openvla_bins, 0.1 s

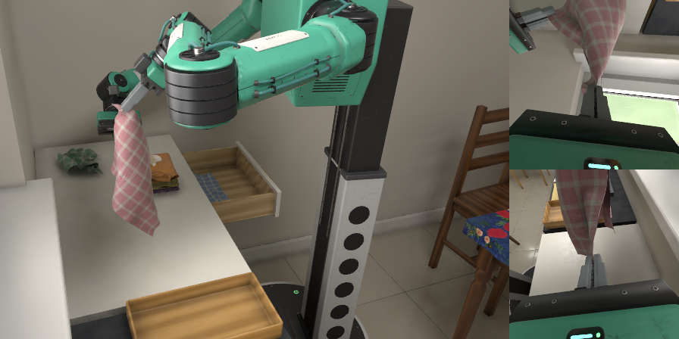R -341 -40 1285, 25 89 -37, -91 8 -42, 2. L -280 -143 1085, -69 68 25, 20 51 -84, 2. Base. Camera 1633, 7 -87 -49

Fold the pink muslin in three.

126 126 127 134 127 133 7 127 132 126 131 119 121 0 128 128 128
